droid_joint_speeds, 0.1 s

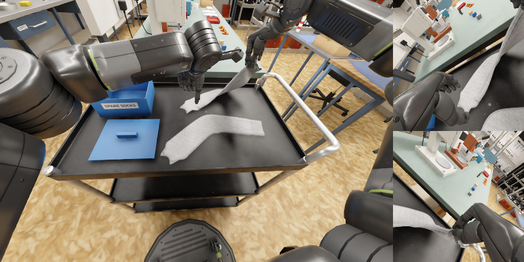R joints 135 53 -112 74 94 -66 21, 642 -386 1000, 0 0 -100, 100 -2 0, 0, tips 16 40 125, 21 50 126, 6 51 126, -12 47 122, -28 49 109. L joints 115 -7 -90 68 -113 83 -104, 583 -145 925, 1 0 -100, -100 2 -1, 63, tips 15 -8 124, 21 -86 126, 4 -86 126, -13 -86 122, -28 -88 109. Torso joints 157. Base. Head -16 40. Camera 177 -26 1228, 59 -20 -78, -26 -96 5

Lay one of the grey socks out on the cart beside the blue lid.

[0.00, 0.00, 0.00, 0.00, 0.00, 0.00, 0.00, 1.00, 0.000, 0.000, 0.000, 0.000, 0.000, 0.000, 0.000, 0.000, 0.000, 0.000, 0.000, 0.000, 0.000, 0.000, 0.000, -0.02, -0.01, -0.01, 0.01, -0.01, 0.00, 0.03, 0.34, 0.000, 0.000, 0.000, 0.000, 0.000, 0.000, 0.000, 0.000, 0.000, 0.000, 0.000, 0.000, 0.000, 0.000, 0.000, 0.000, 0.000, 0.000, 0.00, 0.00, 0.00]
